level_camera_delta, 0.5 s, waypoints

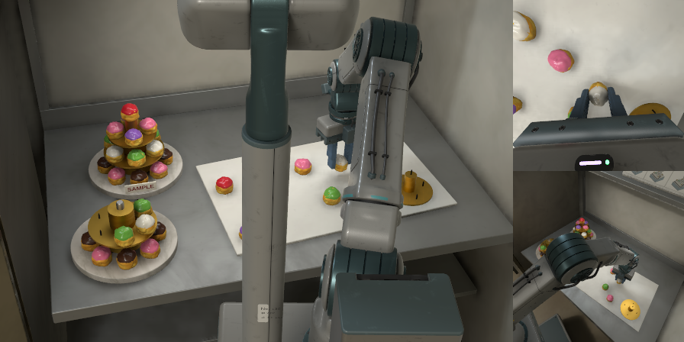R 201 1012 1367, 0 100 0, 90 -1 44, 32. Camera 1068, 1 61 79, 100 -1 0

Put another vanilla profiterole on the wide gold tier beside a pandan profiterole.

R321468433499486501497
